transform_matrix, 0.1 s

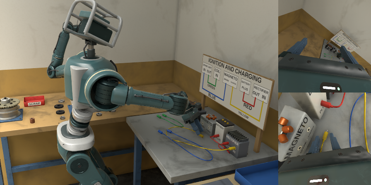R 577 -163 31, 36 -49 -79, -81 -59 0, 34. L 173 416 463, 96 -5 -29, 8 -91 41, 110. Base. Camera -214 -1315 732, 33 88 -34, 94 -34 3
right matrix: 0.465 -0.809 0.359 0.577 -0.641 -0.587 -0.495 -0.163 0.611 0.000 -0.791 0.031; gripper: 0.034
left matrix: 0.286 0.075 0.955 0.173 0.417 -0.907 -0.053 0.416 0.863 0.413 -0.291 0.463; gripper: 0.110
base: 0.000 0.000 0.000

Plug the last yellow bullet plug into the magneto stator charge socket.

right matrix: 0.466 -0.807 0.362 0.582 -0.641 -0.590 -0.491 -0.169 0.610 -0.003 -0.792 0.018
left matrix: 0.286 0.075 0.955 0.172 0.417 -0.908 -0.053 0.416 0.863 0.413 -0.290 0.463
